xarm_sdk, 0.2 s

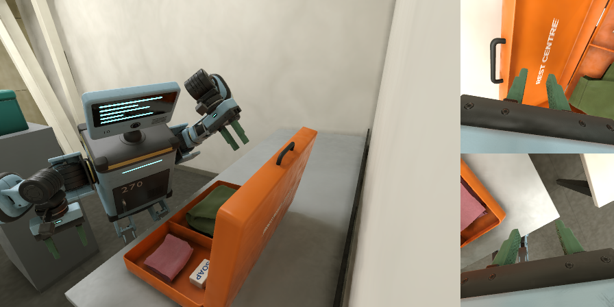R 394 -309 205, 0 0 -100, 1 -100 0, 59. L 620 169 446, 56 20 -80, -76 -26 -60, 32. Base. Camera 1099 -240 678, -73 56 -39, 63 77 -7
right.set_servo_cartesian([394.1, -309.0, 204.7, -179.8, 0.2, 0.7])
right.set_gripper_position(454)
left.set_servo_cartesian([619.7, 169.4, 446.3, -143.4, 0.5, -70.8])
left.set_gripper_position(251)
base.move(0.0, 0.0, 0.0)

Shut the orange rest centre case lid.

right.set_servo_cartesian([394.2, -309.1, 204.6, -179.8, 0.2, 0.7])
left.set_servo_cartesian([641.6, 191.2, 468.8, -141.5, 0.6, -70.8])
base.move(-0.1, 0.2, 0.0)
